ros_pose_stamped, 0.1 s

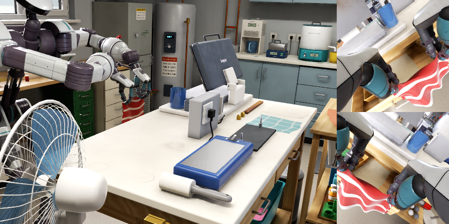R 399 404 892, 0 4 -100, 98 21 1, 0, tips 21 45 153, 31 63 155, 6 60 153. L 384 556 894, 1 -3 -100, -100 -1 -1, 0, tips 20 -42 154, 31 -59 154, 6 -63 154. Base. Camera 1736 -1076 1417, -55 78 -28, 81 58 4
right_pose: {position: {x: 0.3994, y: 0.4036, z: 0.8922}, orientation: {x: -0.629, y: -0.777, z: -0.015, w: 0.014}}
right_gripper: {position: 0.0000}
right_thumb: {thumb_x: 0.0214, thumb_y: 0.0453, thumb_z: 0.1534}
right_index: {index_x: 0.0311, index_y: 0.0631, index_z: 0.1550}
right_middle: {middle_x: 0.0057, middle_y: 0.0602, middle_z: 0.1528}
left_pose: {position: {x: 0.3837, y: 0.5563, z: 0.8945}, orientation: {x: 0.709, y: -0.705, z: 0.016, w: 0.009}}
left_gripper: {position: 0.0000}
left_thumb: {thumb_x: 0.0204, thumb_y: -0.0425, thumb_z: 0.1537}
left_index: {index_x: 0.0314, index_y: -0.0594, index_z: 0.1539}
left_middle: {middle_x: 0.0058, middle_y: -0.0625, middle_z: 0.1538}
base: {forward: 0.0000, left: 0.0000, turn_left: 0.000}

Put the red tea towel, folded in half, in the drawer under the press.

right_pose: {position: {x: 0.4003, y: 0.4014, z: 0.8630}, orientation: {x: -0.628, y: -0.778, z: -0.017, w: 0.013}}
right_thumb: {thumb_x: 0.0228, thumb_y: 0.0640, thumb_z: 0.1468}
right_index: {index_x: 0.0291, index_y: 0.0488, index_z: 0.1493}
right_middle: {middle_x: 0.0060, middle_y: 0.0582, middle_z: 0.1516}
left_pose: {position: {x: 0.3836, y: 0.5567, z: 0.8669}, orientation: {x: 0.709, y: -0.705, z: 0.015, w: 0.008}}
left_thumb: {thumb_x: 0.0231, thumb_y: -0.0637, thumb_z: 0.1470}
left_index: {index_x: 0.0293, index_y: -0.0489, index_z: 0.1498}
left_middle: {middle_x: 0.0065, middle_y: -0.0584, middle_z: 0.1518}
base: {forward: -0.0001, left: 0.0000, turn_left: 0.000}
